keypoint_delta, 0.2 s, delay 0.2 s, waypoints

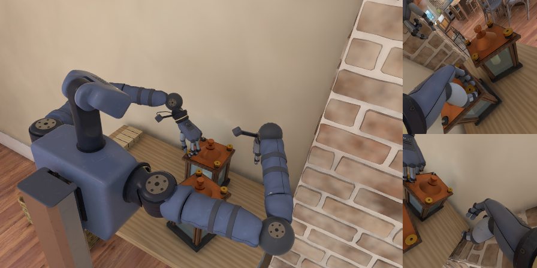R 260 790 920, 1 100 6, 18 -6 98, 37, tips 15 21 125, 23 72 125, 6 73 125, -10 40 66, -21 39 59. L 13 920 1074, 3 100 -3, -74 5 67, 16, tips 18 -32 124, 24 -62 124, 6 -65 125, -10 -41 57, -22 -41 52. Base. Camera 1994, 4 61 79, 100 -7 0

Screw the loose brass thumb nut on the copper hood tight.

R501502501499499500499499500t500500500i500500500m500500500r500501499l500500499 L504499504516500489479501501t495483495i498506499m500509497r500500500l500499499 B500500500
